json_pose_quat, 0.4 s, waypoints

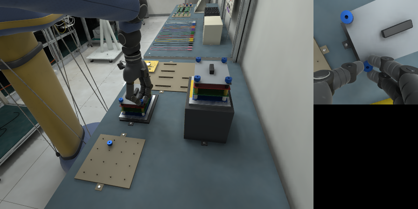R 527 -439 105, 1 0 -100, 68 74 0, 5, tips 0 -15 176, 15 13 177, -15 13 178. Base. Camera 570 -1029 538, 3 78 -62, 99 -10 -7
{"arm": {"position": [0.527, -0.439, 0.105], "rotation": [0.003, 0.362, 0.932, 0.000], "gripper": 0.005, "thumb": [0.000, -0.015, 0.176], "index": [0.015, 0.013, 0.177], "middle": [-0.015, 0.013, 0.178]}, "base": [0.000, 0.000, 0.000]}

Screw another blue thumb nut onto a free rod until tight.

{"arm": {"position": [0.526, -0.436, 0.105], "rotation": [0.002, 0.678, 0.735, -0.001], "gripper": 0.000, "thumb": [0.000, -0.005, 0.173], "index": [0.015, 0.007, 0.175], "middle": [-0.015, 0.006, 0.175]}}
